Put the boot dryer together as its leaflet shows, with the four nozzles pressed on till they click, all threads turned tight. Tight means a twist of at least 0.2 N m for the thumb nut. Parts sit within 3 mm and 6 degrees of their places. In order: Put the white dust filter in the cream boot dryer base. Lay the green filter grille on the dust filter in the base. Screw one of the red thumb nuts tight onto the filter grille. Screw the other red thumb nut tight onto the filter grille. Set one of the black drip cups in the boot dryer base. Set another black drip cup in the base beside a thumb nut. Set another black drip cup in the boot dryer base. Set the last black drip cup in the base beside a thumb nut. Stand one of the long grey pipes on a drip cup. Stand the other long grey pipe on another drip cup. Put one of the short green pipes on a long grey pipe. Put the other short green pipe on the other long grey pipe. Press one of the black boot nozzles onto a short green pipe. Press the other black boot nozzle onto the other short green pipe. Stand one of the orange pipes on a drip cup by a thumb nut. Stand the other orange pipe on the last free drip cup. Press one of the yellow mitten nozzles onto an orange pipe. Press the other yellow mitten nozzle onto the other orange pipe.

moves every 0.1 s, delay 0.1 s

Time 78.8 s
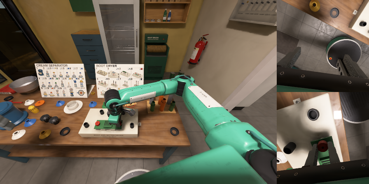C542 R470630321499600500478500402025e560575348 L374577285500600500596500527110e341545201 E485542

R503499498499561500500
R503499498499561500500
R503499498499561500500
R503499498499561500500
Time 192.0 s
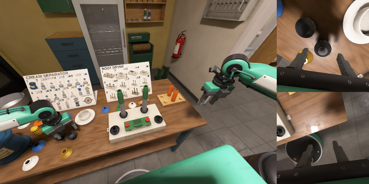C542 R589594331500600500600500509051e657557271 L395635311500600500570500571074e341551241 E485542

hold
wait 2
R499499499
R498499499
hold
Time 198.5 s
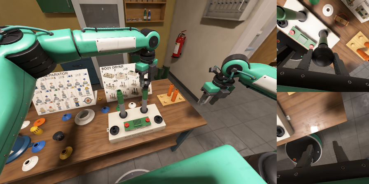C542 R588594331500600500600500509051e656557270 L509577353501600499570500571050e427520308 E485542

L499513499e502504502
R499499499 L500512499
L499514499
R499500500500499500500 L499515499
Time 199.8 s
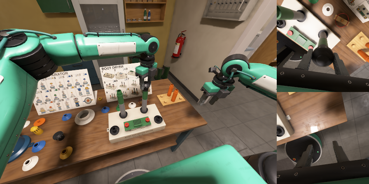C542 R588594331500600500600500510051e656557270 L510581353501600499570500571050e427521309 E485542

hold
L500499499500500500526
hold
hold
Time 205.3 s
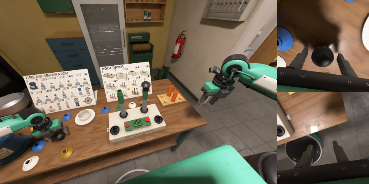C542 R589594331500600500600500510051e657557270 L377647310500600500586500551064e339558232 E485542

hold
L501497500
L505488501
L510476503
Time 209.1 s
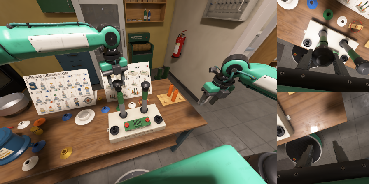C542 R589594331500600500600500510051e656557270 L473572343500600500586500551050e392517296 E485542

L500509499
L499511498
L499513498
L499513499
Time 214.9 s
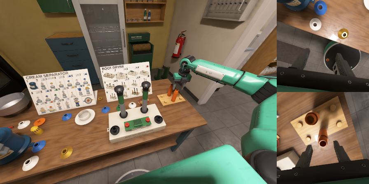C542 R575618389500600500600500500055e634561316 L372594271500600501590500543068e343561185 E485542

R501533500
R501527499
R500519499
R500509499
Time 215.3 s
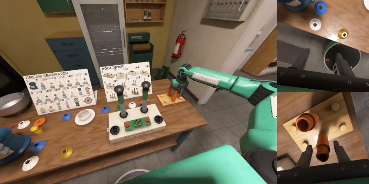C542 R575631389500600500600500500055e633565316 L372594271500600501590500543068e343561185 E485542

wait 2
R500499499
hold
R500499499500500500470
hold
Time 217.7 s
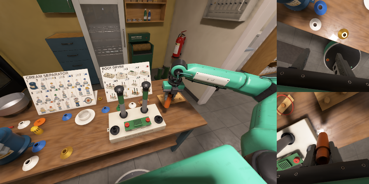C542 R546608350501600501600499501033e633559317 L372594271500600501590500543068e343561185 E485542

R467504457
R475506467
R484506478
hold
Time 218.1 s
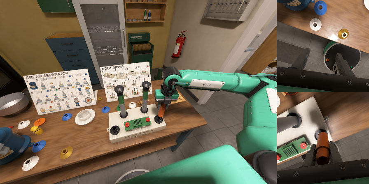C542 R534609334501600501600499501033e627559324 L372594272500600501590500543068e344561185 E485542

R499500497
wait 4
R501500500
hold
hold
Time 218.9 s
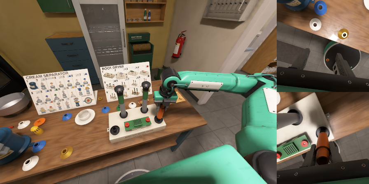C542 R533610333500600500600500501033e625559325 L372594271500600501590500543068e344561185 E485542

hold
R501503499
R501506499501500501500
R500508500
R500508500
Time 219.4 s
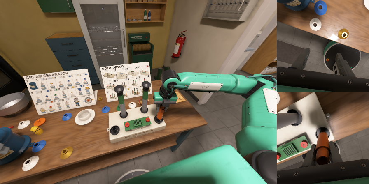C542 R533612333500600501600500501033e626560325 L372594271500600501590500543068e344561185 E485542

R500510499
R501512499
R501512499
R501511500
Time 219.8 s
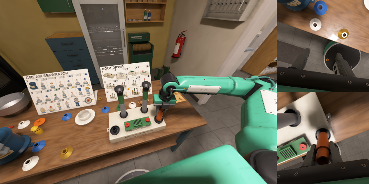C542 R533617333500600501600500501033e626562324 L372594271500600501590500543068e344561185 E485542

R501508499
R501505499
hold
hold
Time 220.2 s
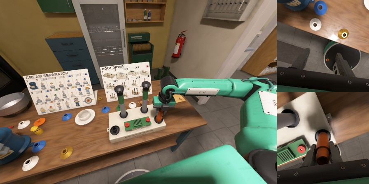C542 R533620333499600501600501501033e626564324 L372594272500600501590500543068e344561185 E485542

R500501500500500500522
hold
hold
R501499499
R501496499
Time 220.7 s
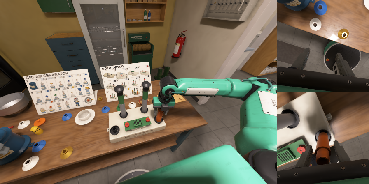C542 R533620333500600501600500501055e626564324 L372594271500600501590500543068e344561185 E485542

R501485499
R501472499
R500465499
R502466501
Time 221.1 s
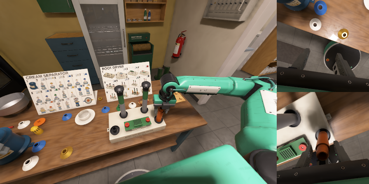C542 R533614333499600501600501501055e626562324 L372594271500600501590500543068e343561185 E485542

R508473514e504487497
R517482530501500500500 Le500501502
R525492545502500500500
R530501554504500500500
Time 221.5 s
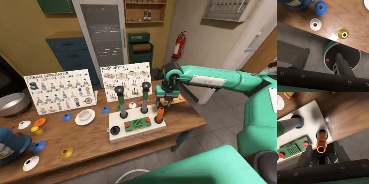C542 R536604340499600501600501501055e628558323 L372595272500600501590500543068e344561185 E485542

R531506559504500500500e509501492
R531509558505500500500e506500494
R531510558505500499500
R532511558505500499500
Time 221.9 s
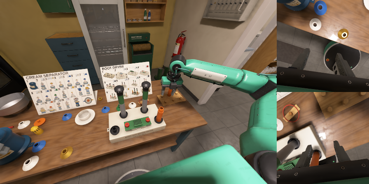C542 R548605363499600506600501501055e632558319 L372594271500600501590500543068e343562185 E485542

R531512558505500500500
R531512558505500500500
R529512556505500500500
R527512552505501500500
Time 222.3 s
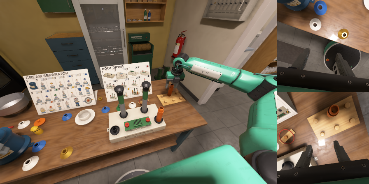C542 R561610387500599511600500501055e631560319 L372594271500600501590500543068e343562185 E485542

R522511542504501499500
R516507531504500499500
R509503517
hold
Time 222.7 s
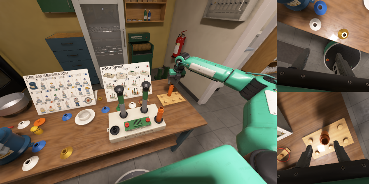C542 R570614405500599516600500500055e627562323 L372594271500600501590500543068e343562185 E485542

hold
hold
hold
hold
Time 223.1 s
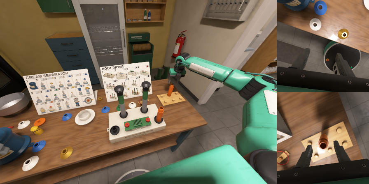C542 R571615407500599517600500501055e627562323 L372594271500600501590500543068e343562185 E485542

R499513499
R499527499
R500534499e499508500
R501532499
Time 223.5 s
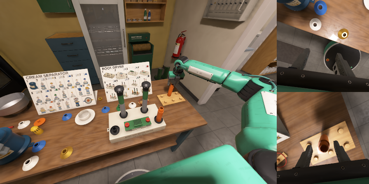C542 R570622407500599517600500501055e627564323 L372594271500600501590500543068e343562185 E485542

R500526499
R500519499
R500509499
hold
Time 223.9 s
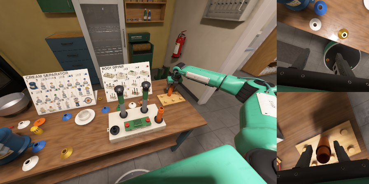C542 R570632407500599517600500501055e626567323 L372594271500600501590500543068e343562185 E485542

hold
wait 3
R501499499500500501470
hold
R501499499500500500500
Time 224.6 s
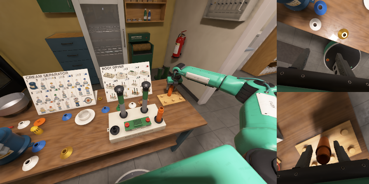C542 R570632407500598517600500501049e626567323 L372594271500600501590500543068e343562185 E485542

hold
hold
hold
R500493499
R500483499
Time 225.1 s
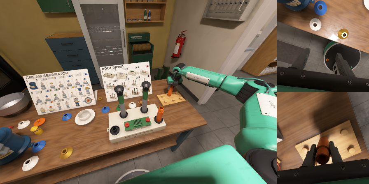C542 R570632407500599517600500501033e626567323 L372594271500600501590500543068e343562185 E485542

R502475496
R506473489
R507470478
R504464464
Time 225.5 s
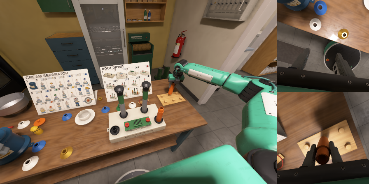C542 R571624405500598517600500501033e629564321 L372594271500600501590500543068e344562185 E485542

R497460454
R490458449
R482459447
R476462447
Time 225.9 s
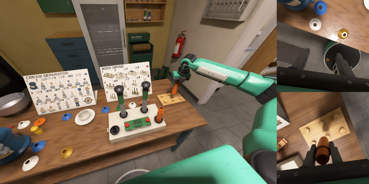C542 R570608388500598518600500501033e637560313 L372594271500600501590500543068e343562185 E485542

R471464447e502488497
R468467448e498487503 Le499499501
R464469449
R460472450
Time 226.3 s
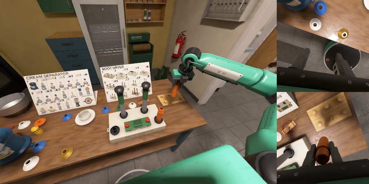C542 R560594367500598518600500500033e639556310 L372595272500600501590500543068e343562185 E485542

R456474451
R453479452
R450483454e465482534
R448487455
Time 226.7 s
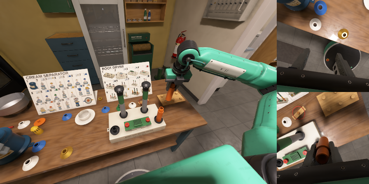C542 R542583347500598518600500500033e631551319 L372594272500600501590500543068e343561185 E485542

R445492457
R443498461499499501490
R440504464e433485537
R439510468e427486532
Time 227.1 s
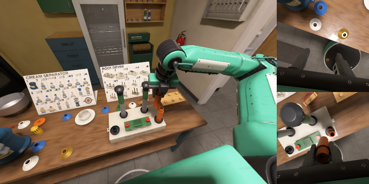C542 R520580330500598518600500501033e610543335 L372594272500600501590500543068e343561185 E485542

R438516472
R439522478
R440529483
R442535488
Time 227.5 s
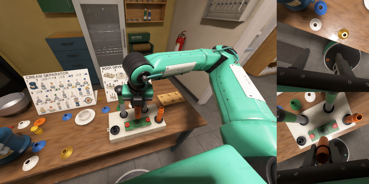C542 R496586318500598517600500501033e580540346 L372594271500600501590500543068e344561185 E485542

R446538492500500501500
R451539496
R460535499
R471528501
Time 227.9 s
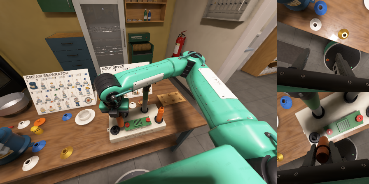C542 R473601315500599517600500501033e555547349 L373594271500600501590500543068e344561185 E485542

R483517501
R492507500
hold
R501500499
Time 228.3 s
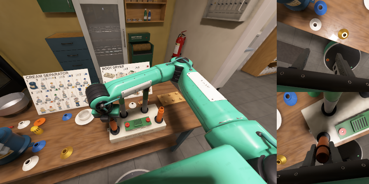C542 R465609315500598517600500501033e548552349 L373594271500600501590500543068e344561185 E485542

hold
hold
R500501500501500500500
R499503500
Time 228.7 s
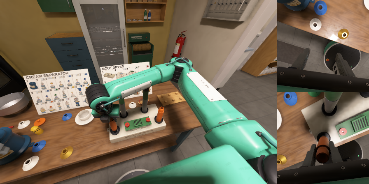C542 R465610315499598517600501501033e547552349 L373594271500600501590500543068e344561185 E485542

R500506500
R501508500
R501510500
R501511499
